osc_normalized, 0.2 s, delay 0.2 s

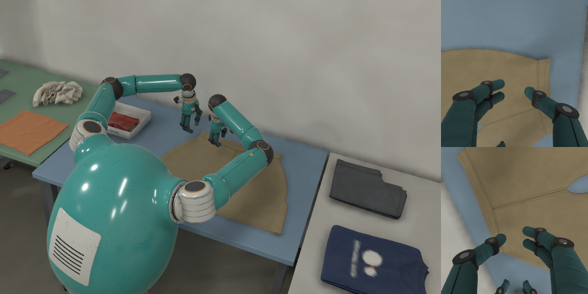R 600 38 938, 34 10 -93, -94 -4 -35, 27, tips 0 -22 145, 12 21 146, -12 21 146. L 602 187 930, 19 -4 -98, 98 -1 19, 32, tips 0 25 145, 12 -24 146, -12 -24 146. Base. Camera -759 -817 2093, 68 42 -60, 58 -81 9

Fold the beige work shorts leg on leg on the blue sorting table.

[0.000, 0.000, 0.000, 0.000, 0.000, 0.000, 0.57, 0.000, 0.000, 0.000, 0.000, 0.000, 0.000, 0.000, 0.000, 0.000, 0.000, 0.000, 0.000, 0.000, 0.000, 0.000, 0.48, 0.000, 0.000, 0.000, 0.000, 0.000, 0.000, 0.000, 0.000, 0.000, 0.001, -0.001, -0.001]
